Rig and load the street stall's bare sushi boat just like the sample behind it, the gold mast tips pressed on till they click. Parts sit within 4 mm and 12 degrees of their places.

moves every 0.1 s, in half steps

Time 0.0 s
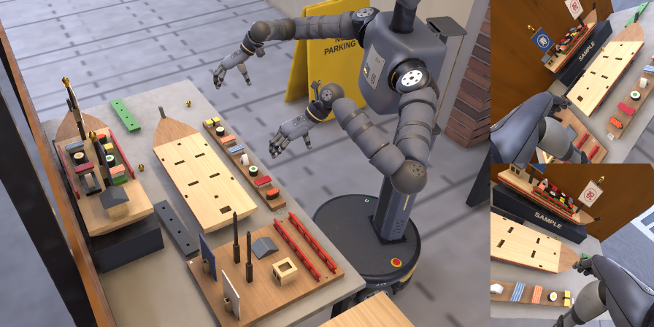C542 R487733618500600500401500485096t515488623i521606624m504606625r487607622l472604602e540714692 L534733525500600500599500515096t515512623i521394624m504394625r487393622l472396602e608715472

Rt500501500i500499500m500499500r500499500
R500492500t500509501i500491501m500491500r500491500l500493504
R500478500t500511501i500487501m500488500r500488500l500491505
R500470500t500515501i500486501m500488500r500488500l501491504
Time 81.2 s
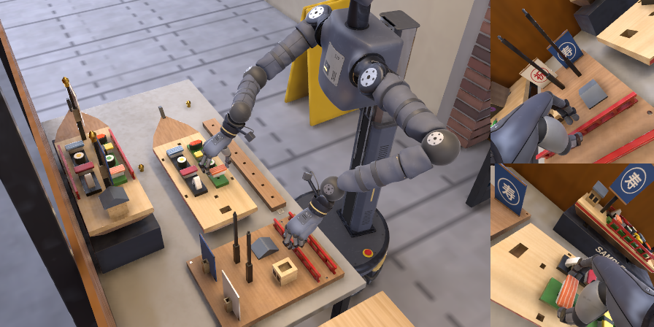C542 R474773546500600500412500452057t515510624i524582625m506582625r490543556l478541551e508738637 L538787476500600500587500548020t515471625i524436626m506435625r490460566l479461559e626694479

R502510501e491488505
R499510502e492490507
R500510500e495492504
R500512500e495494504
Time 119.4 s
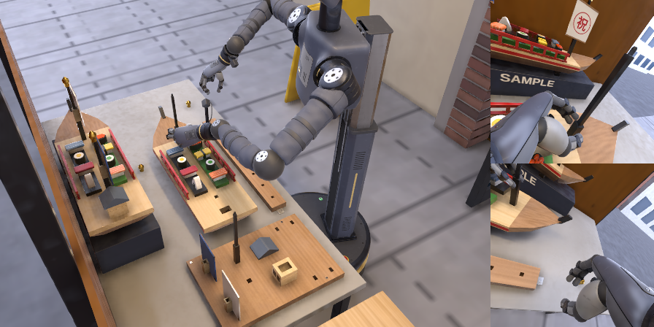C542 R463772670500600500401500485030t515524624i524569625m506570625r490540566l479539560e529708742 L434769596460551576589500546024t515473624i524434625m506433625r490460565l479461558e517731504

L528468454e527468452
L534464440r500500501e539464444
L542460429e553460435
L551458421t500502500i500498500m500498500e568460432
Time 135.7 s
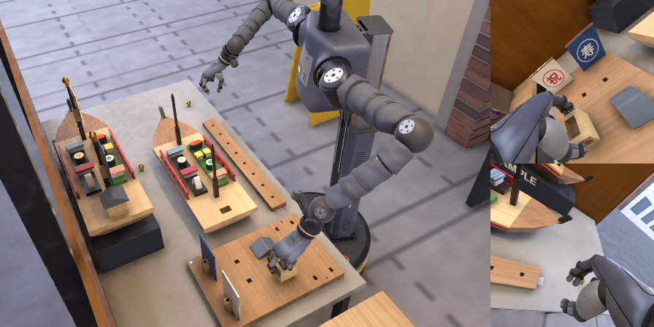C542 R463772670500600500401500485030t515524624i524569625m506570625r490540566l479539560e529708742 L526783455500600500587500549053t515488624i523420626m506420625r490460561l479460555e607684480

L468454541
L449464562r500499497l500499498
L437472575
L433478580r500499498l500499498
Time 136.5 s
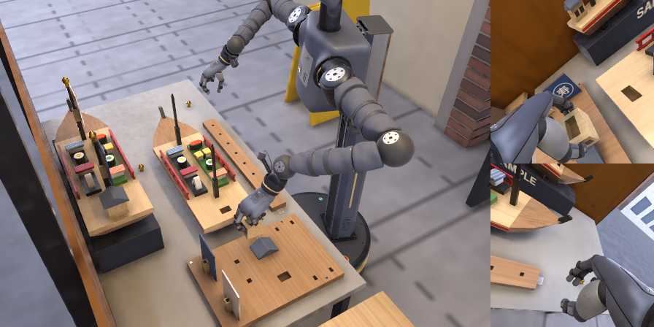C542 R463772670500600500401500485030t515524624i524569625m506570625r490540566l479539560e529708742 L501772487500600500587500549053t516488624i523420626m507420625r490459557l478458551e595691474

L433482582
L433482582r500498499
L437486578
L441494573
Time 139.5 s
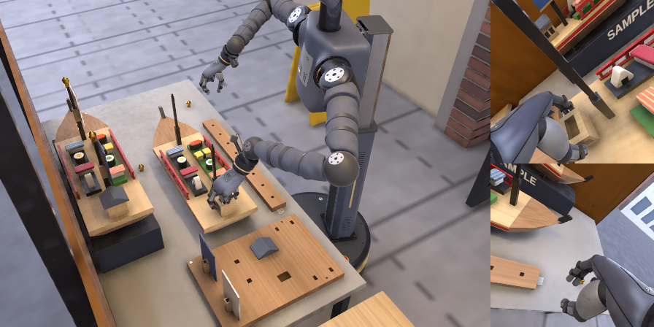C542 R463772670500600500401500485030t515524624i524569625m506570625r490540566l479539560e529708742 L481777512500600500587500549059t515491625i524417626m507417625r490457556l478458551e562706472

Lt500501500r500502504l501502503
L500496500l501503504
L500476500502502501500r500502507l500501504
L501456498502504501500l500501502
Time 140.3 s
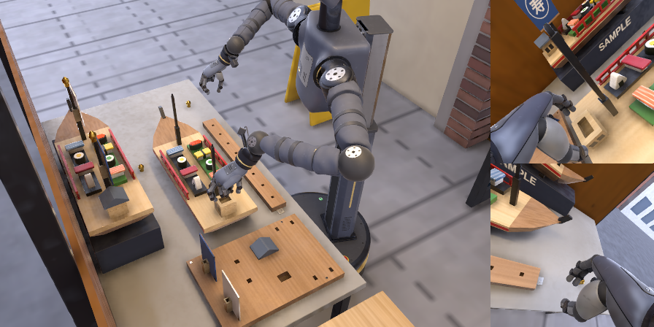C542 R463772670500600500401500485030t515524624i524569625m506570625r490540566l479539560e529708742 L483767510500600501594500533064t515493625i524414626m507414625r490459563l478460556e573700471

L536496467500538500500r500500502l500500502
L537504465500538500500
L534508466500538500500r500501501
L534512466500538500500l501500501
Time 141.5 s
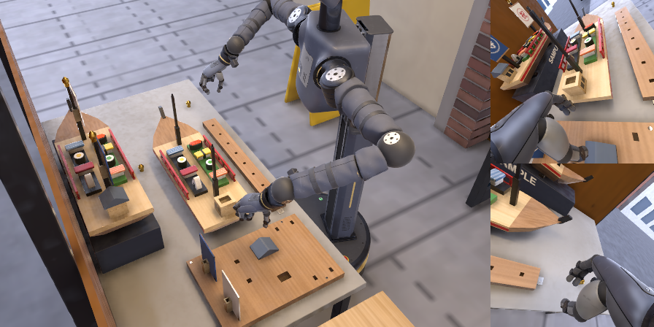C542 R463772670500600500401500485030t515524624i524569625m506570625r490540566l479539560e529708742 L506774487500600500584500446066t515494625i524413626m507413625r490460566l479461559e595692474

L528528474500538500500
L527534475500538500500
L522538479500540500500
L518540481499538502500
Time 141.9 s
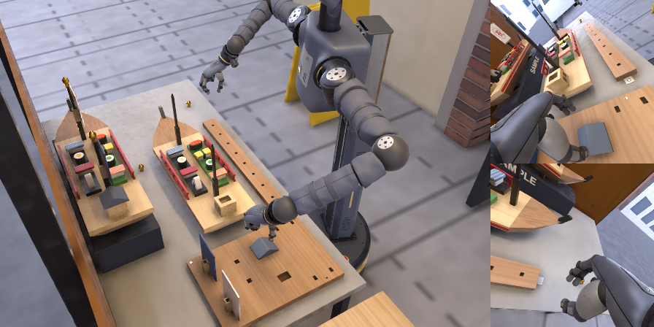C542 R463772670500600500401500485030t515524624i524569625m506570625r490540566l479539560e529708742 L511781482500600501565500424066t515494625i524413626m507413625r490460566l479461559e591694473

L513540487499534502500
L508536493498528499500
L501522498498516499500
hold
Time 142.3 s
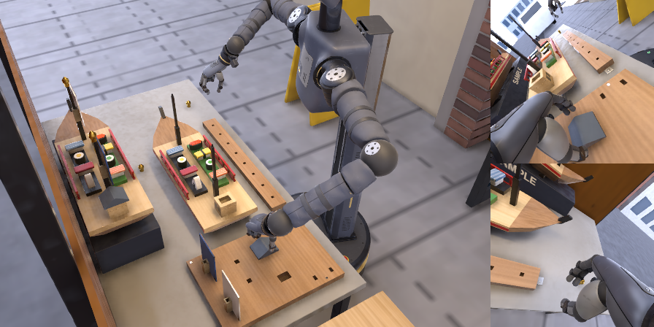C542 R463772670500600500401500485030t515524624i524569625m506570625r490540566l479539560e529708742 L513788480500600500550500413066t515494625i524413626m507413625r490460566l479461559e585697472

L502500501
L503498500500500500500
hold
hold
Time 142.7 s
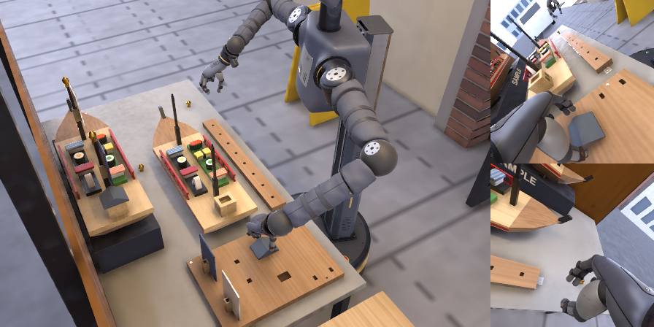C542 R463772670500600500401500485030t515524624i524569625m506570625r490540566l479539560e529708742 L513789480500600500549500413066t515494625i524413626m507413625r490460566l479461559e585697472

L499518502
L499532502
L500536500
L500530500
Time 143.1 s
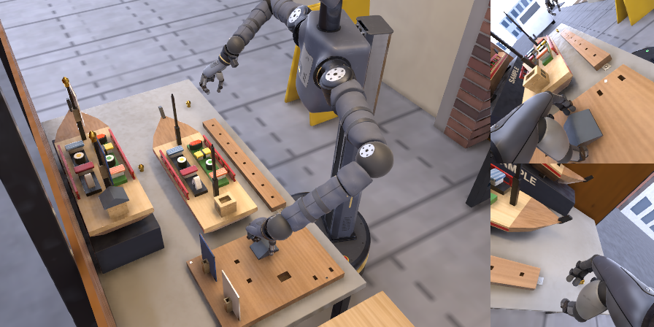C542 R463772670500600500401500485030t515524624i524569625m506570625r490540566l479539560e529708742 L513793480500600500549500413066t515494625i524413626m507413625r490460566l479461559e582698472

L500518500
hold
hold
Lt500496500i500503500m500504500
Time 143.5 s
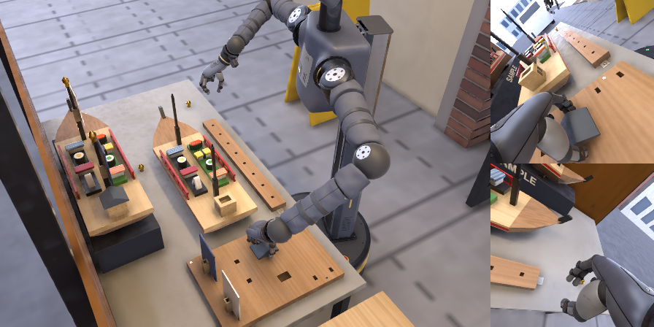C542 R463772670500600500401500485030t515524624i524569625m506570625r490540566l479539560e529708742 L513796480500600500549500413066t515494625i524413626m507413625r490460566l479461559e581699472

L500500500i500504500m500505500
Lt500496500m500505500
Lt500496500i500504500m500505500
Lt500496500i500504500m500505500
Lt500501500i500505500m500501500
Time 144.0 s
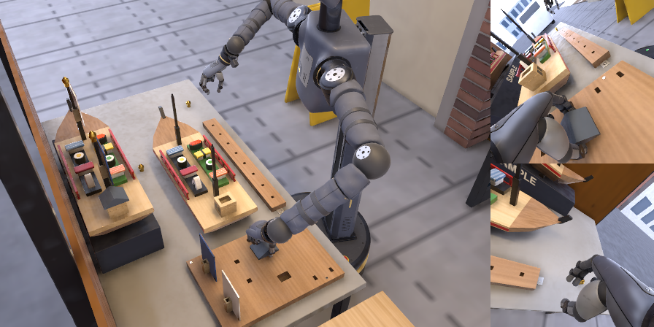C542 R463772670500600500401500485030t515524624i524569625m506570625r490540566l479539560e529708742 L513796480500600500549500413056t515490625i524419626m507419626r490460566l479461559e581699472

Li500505500
Lt500495500i500501500m500502500
Lt500487499i500503499m500506499r500499498l500499498
Lt501480498i499506499m499509498r500500497l501500497
L500498500i499508499
L500484500t501481498i499509499m499511498r500500497l501500497
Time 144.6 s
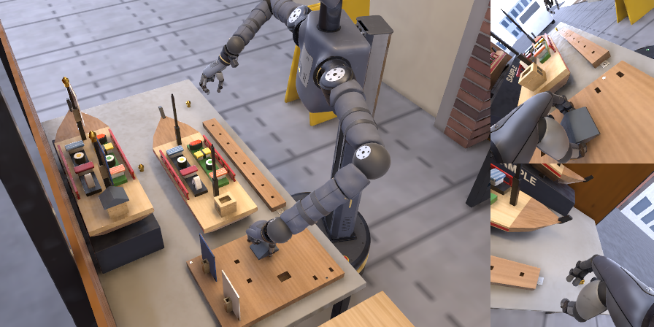C542 R463772670500600500401500485030t515524624i524569625m506570625r490540566l479539560e529708742 L513796480500600500549500413053t515488625i523420625m506420625r491460563l479461557e581699472

L499468502i499510499r500500497
L494454508l500500498
L484444518m500510498r500500497l500500498
L467438533
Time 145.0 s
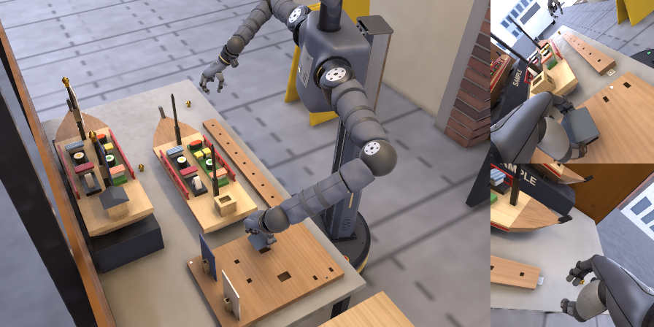C542 R464772670500600500401500485030t515524624i524569625m506570625r490540566l479539560e529708742 L510785483500600500549500413053t515488625i523420625m506421626r491460560l479461554e585697472

L453434544i500509499r499500497l500499498
L445438554
L441442556
L440444557r500499499l500499499
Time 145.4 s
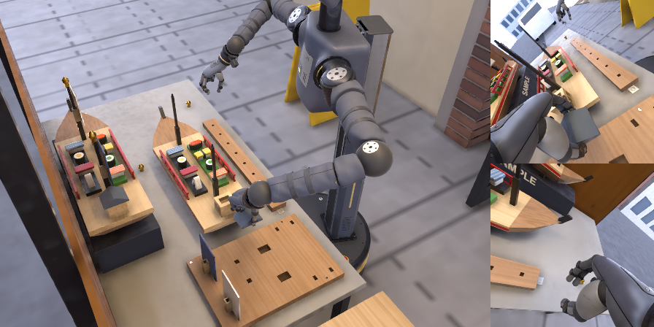C542 R463772670500600500401500485030t515524624i524569625m506570625r490540566l479539560e529708742 L498772494500600500549500413053t515488625i524420625m506421626r490460558l479460552e582697472

L442444559
L442452559
L440460557r500499499l500499499e447504497
L448480551e446500498
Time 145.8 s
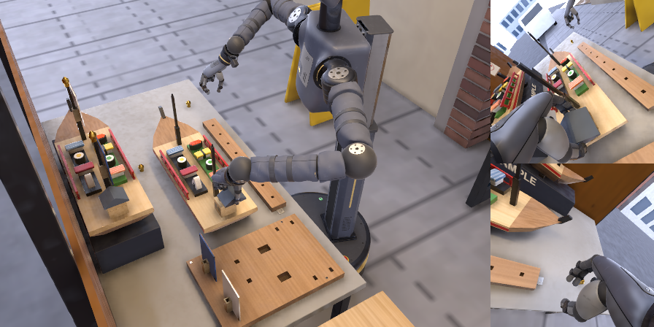C542 R463772670500600500401500485030t515524624i524569625m506570625r490540566l479539560e529708742 L485762507500600500549500413053t515488625i524420625m506421626r490459557l478459551e572698471

L459500539
L477520523t500481497r500498499
L491528511
L499520502
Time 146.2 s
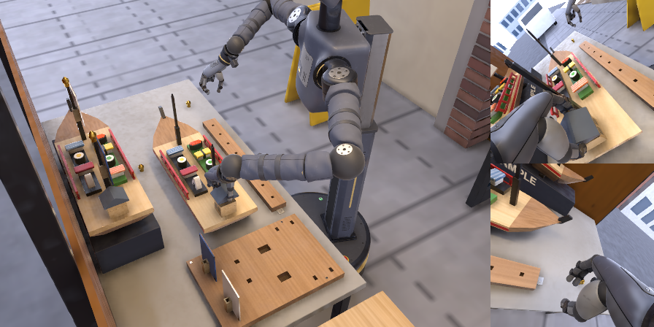C542 R463772670500600500401500485030t515524624i524569625m506570625r490540566l479539560e529708742 L481767512500600500549500413053t515488624i524421625m506421626r490457556l478458551e564699472

L500506500
hold
hold
L502504501
L502508501500500503500
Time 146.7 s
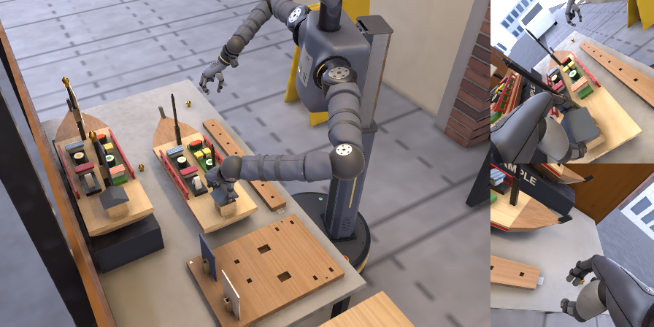C542 R463772670500600500401500485030t515524624i524569625m506570625r490540566l479539560e529708742 L481767512500600500549500413053t515488624i524421625m506421626r490457556l478458551e564699472

L502510501
L502510501
L500512500
L500512500
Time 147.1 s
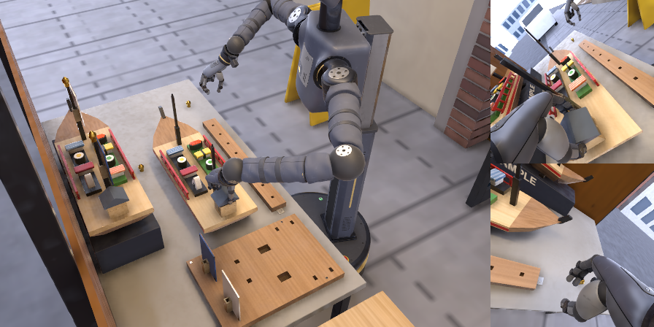C542 R463772670500600500401500485030t515524624i524569625m506570625r490540566l479539560e529708742 L481769512499600500549501413053t515488624i524421625m506421626r490457556l478458551e564700472

L500512500
L500510500
L500506500
hold
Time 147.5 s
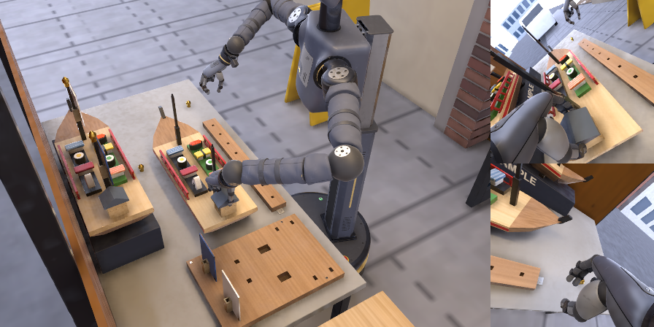C542 R464772670500600500401500485030t515524624i524569625m506570625r490540566l479539560e529708742 L481771512499600500549501413053t515488624i524421625m506421626r490457556l478458551e564700472

hold
Lt501490500i499504500m500505499
Lt501500500i500500501m500501500
Lt500501500i500498500m500498500
Lt500502500i500497500m500497500
Lt500503500i500497499m500497500
hold
Lt500501500i500498500m500498500r500502502l500501502
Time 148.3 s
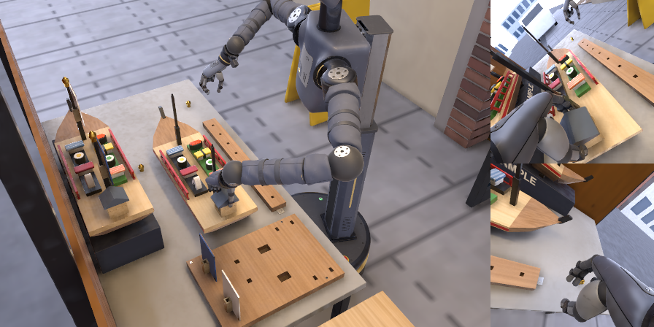C542 R463772670500600500401500485030t515524624i524569625m506570625r490540566l479539560e529708742 L481772512499600500549501413060t515492624i524417625m506417626r490457556l478458551e564701472

Lt500499500r500501504l500501503
L500488500r500503505l501502506
L500468500r500501506l500501504
L501450496500494500500t500499500
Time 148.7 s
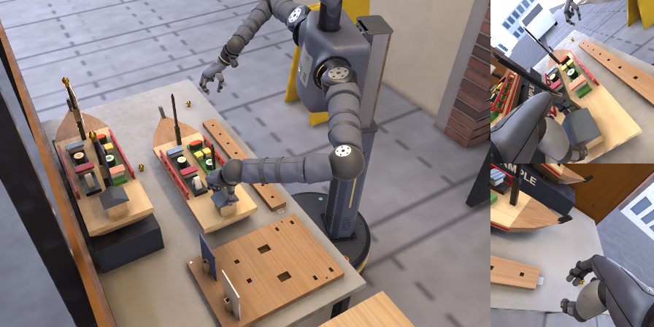C542 R463772670500600500401500485030t515524624i524569625m506570625r490540566l479539560e529708742 L481770512499600500549501413061t515492624i524415625m506416626r490460560l478460555e565700472

L503442487501484498500r500500504l500500502
L503446470504474498500
L506460447507468498500r500500502
L508474431507464498500t500492500i500508500m500509500l501501502
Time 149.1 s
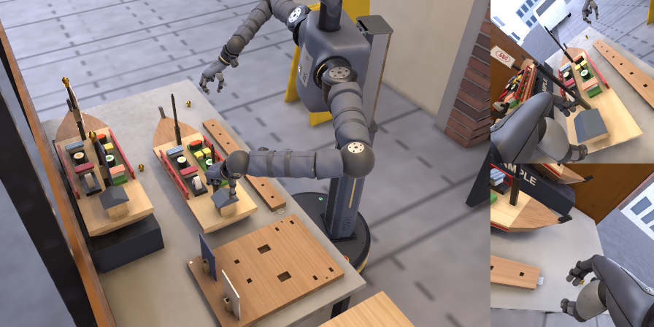C542 R463772670500600500401500485030t515524624i524569625m506570625r490540566l479539560e529708742 L482758505500600503563502423061t515491624i524415625m506416626r490460565l478460558e572697471

L509486423507464498500t500488500i500512500m500512500
L509496421507464498500t500488500i500512500m500512500
L509502421507464498500t500490500i500512500m500513500
L510504422507464498500t500490500i500506500m500506500
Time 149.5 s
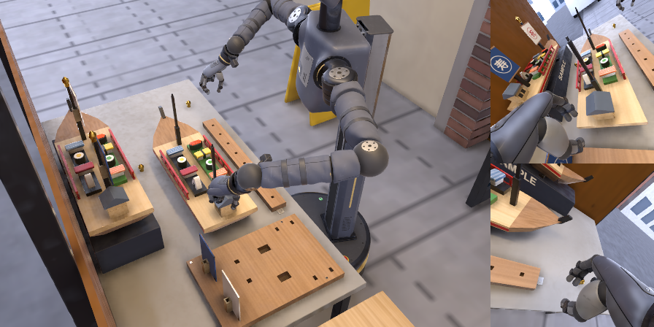C542 R463772670500600500401500485030t515524624i524569625m506570625r490540566l479539560e529708742 L484756488500600508582505443035t515479624i524429626m506429626r490460566l479461559e580696471

L510506422506464499500t500492500i500506500m500506500
L510506422506464499500t500496500i500504500
L509506421507462498500i500502499m500502499
L509508421507462498500t500494498i500505499m500504498r500500499l500500499
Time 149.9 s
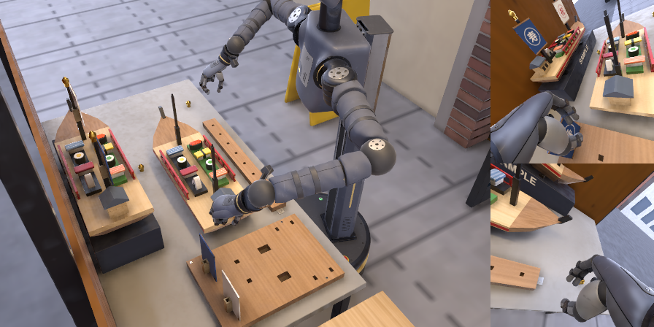C542 R463772670500600500401500485030t515524624i524569625m506570625r490540566l479539560e529708742 L486757473498599513593506465022t515472625i524435626m506435626r490460566l479461559e584696472

L510508422506464499500t500499500i500501500m500501500r500500501l500500501
L510508422504464498500
L510506422505464496500m500498501l500500501
L509506423507464498500i500499500m500499500
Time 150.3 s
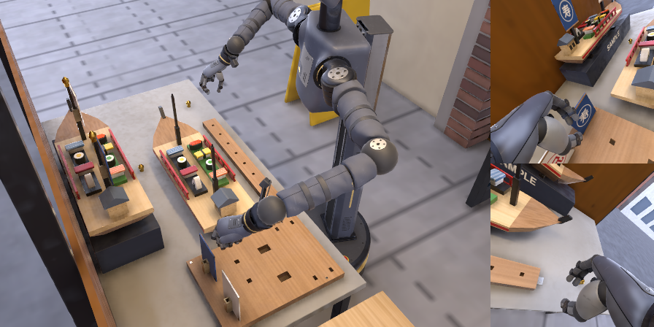C542 R463772670500600500401500485030t515524624i524569625m506570625r490540566l479539560e529708742 L488759456496599517600505493019t515470624i524436625m506436625r490460566l479461560e585695472

L509508423507464498500
L510508422506464499500
L510508422506464499500
L511508425505464496500
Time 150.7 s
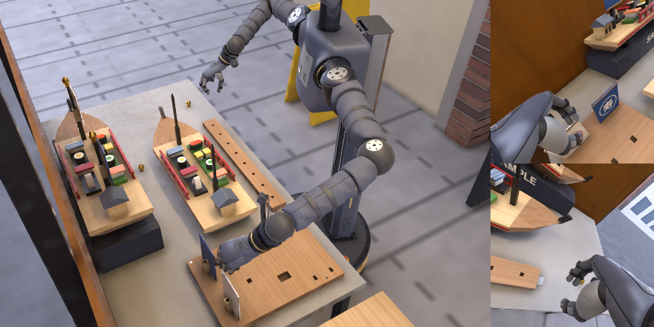C542 R463772670500600500401500485030t515524624i524569625m506570625r490540566l479539560e529708742 L490761437491597521597503524020t515471625i524436625m506436625r490460567l479461560e582696472

L509508423505464496500
L509512433504468498500
L507520452504474498500
L504518472503484500500
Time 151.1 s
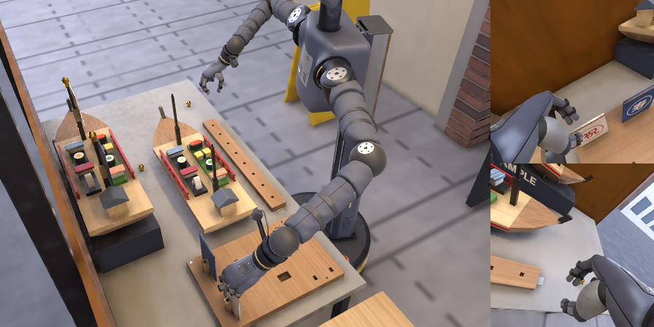C542 R463772670500600500401500485030t515524624i524569625m506570625r490540566l479539560e529708742 L491763423488597523589500546020t515471625i524436625m506436625r490460567l479461560e578698471

L500508490500494500500
hold
hold
hold
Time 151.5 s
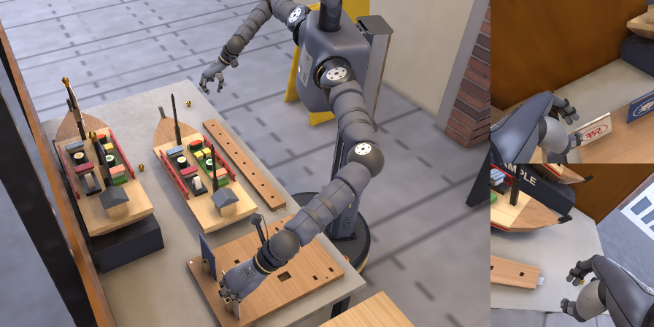C542 R463772670500600500401500485030t515524624i524569625m506570625r490540566l479539560e529708742 L491765421488597523587500549020t515471625i524436625m506436625r490460567l479461560e577698471

L499514502
L499530502
L499536502
L499530502
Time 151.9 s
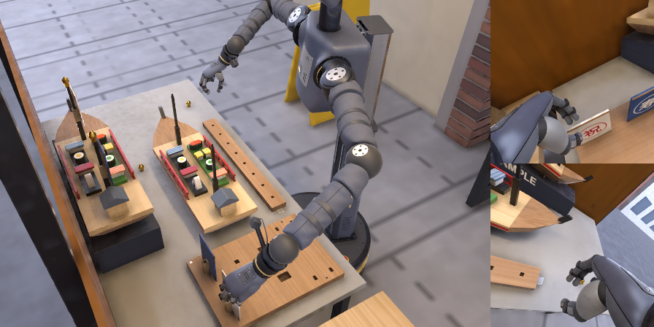C542 R463772670500600500401500485030t515524624i524569625m506570625r490540566l479539560e529708742 L491770422488597523587500548020t515471625i524436625m506436625r490460567l479461560e575699471

L500518500
hold
hold
Lt500495500i500504500m500504500
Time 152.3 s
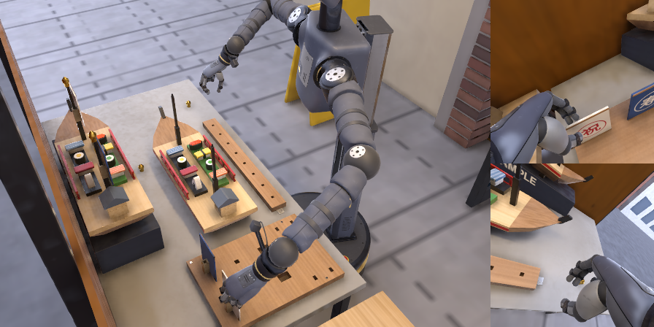C542 R463772670500600500401500485030t515524624i524569625m506570625r490540566l479539560e529708742 L491772422488597523587500548020t515471625i524436625m506436625r490460567l479461560e574700471

Lt500494500i500505500m500505500
Li500505500m500505500
Lt500495500i500505500m500505500
Lt500495500i500505500m500505500
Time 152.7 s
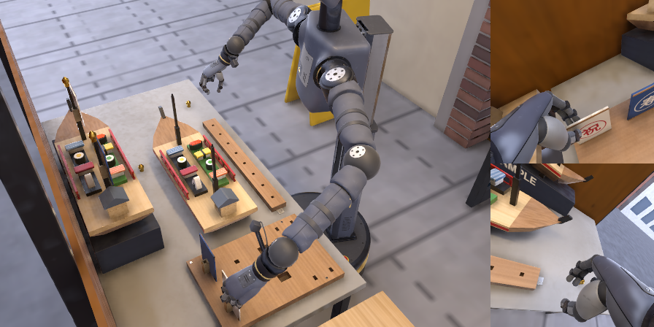C542 R463772670500600500401500485030t515524624i524569625m506570625r490540566l479539560e529708742 L491772422488597523587500548007t515464625i524442625m506442625r490460567l479461560e574700471

Lt500495500i500505500m500505500
Lt500495500i500505500m500505500
Lt500499500i500505500m500505500
Lt501492497i499503498m500503498r500500499l500500499
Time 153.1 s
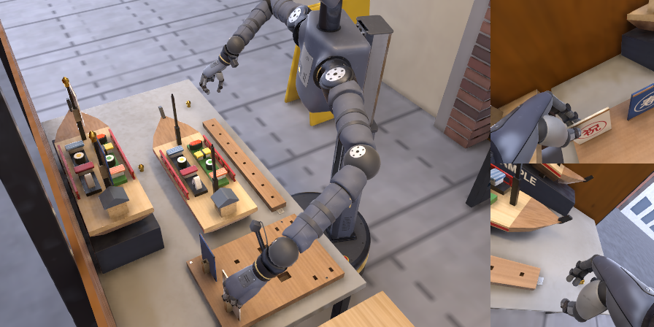C542 R463772670500600500401500485030t515524624i524569625m506570625r490540566l479539560e529708742 L491772422488597523587500549001t515463625i524447626m506446626r490460567l479461560e574700471

Lt502483493i498506497m499506496r500500497l501500497
L499498502t502476490i497508496m499508495
L499482502t502479491i498509496m499509495r500500497
L500466500i498511496r500500497l501500497
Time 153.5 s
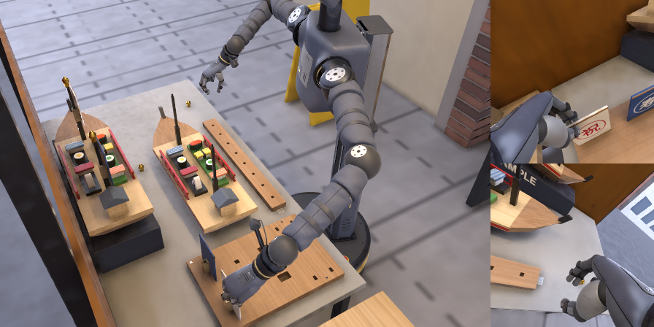C542 R463772670500600500401500485030t515524624i524569625m506570625r490540566l479539560e529708742 L491769422488597523587500548000t515460624i523446625m506446625r491460563l479461557e575699471

L503456500m499510495
L502450501r500500497
L499436504500500503500r499500497l500500498
L497420510
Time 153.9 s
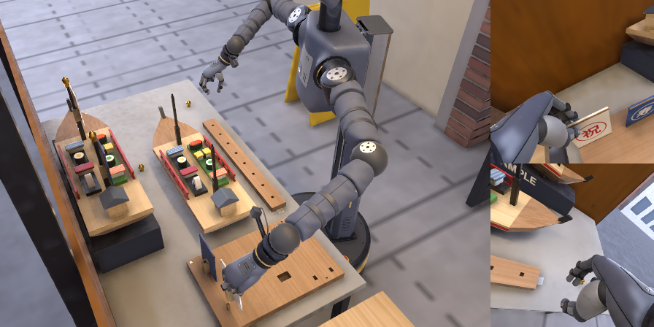C542 R463772670500600500401500485030t515524624i524569625m506570625r490540566l479539560e529708742 L491757422486596523587501549000t515460624i524446626m505446625r490460560l479461554e579697471

L496408522502500504500r500500497l500499498
L494402534502500504500
L493404548502500504500
L489410560504500505500r500499499l500499499
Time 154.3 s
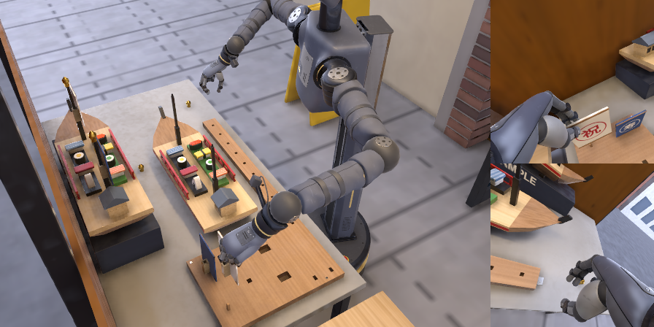C542 R463772670500600500401500485030t515524624i524569625m506570625r490540566l479539560e529708742 L489736431483596523587503549000t515460624i524446626m505446625r491460558l479460552e586694472

L487420569504500505500
L485426575502500504500
L483432583501500506500i497511495r499499499l500499499
L482438588501500506500
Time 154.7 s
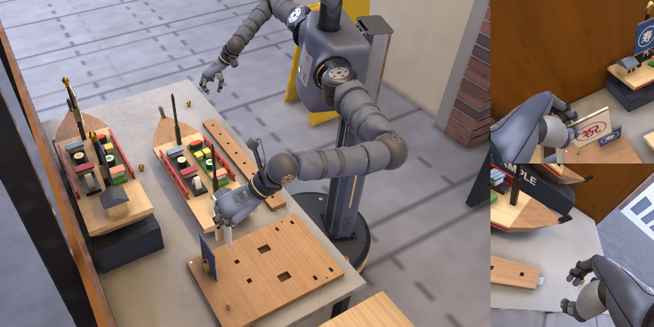C542 R463772670500600500401500485030t515524624i524569625m506570625r490540566l479539560e529708742 L486722446480595524587506549000t515460624i524446626m505446625r490459557l479459551e591692473

L482444592504500505500e507502501
L481450596504500505500r500498499e498506499
L478456597504500505500
L477460598502500504500
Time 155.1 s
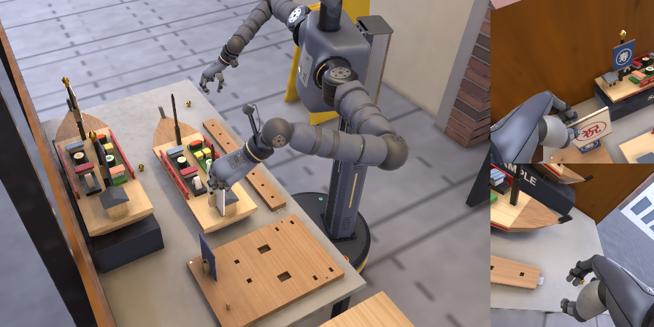C542 R463772670500600500401500485030t515524624i524569625m506570625r490540566l479539560e529708742 L482710469476594525586509550000t515460624i523446625m505446625r490457556l478459551e591693473

L475464600502500504500
L471468602504500505500
L471474602504500505500
L471478602502500504500
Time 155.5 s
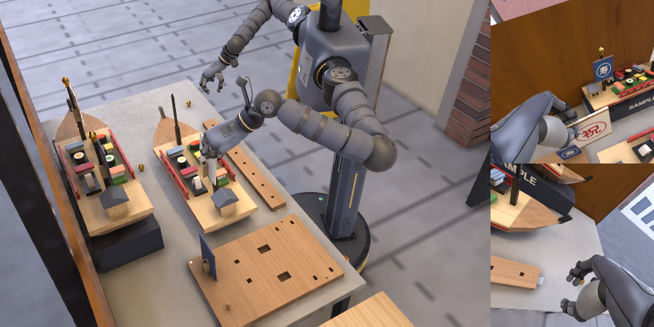C542 R463772670500600500401500485030t515524624i524569625m506570625r490540566l479539560e529708742 L476703491472592526586511550000t515460624i523446625m505446625r490457556l478459551e584693472

L469482602502500504500
L467484604502500504500
L467488604502500504500e422496503
L466490603502500507500
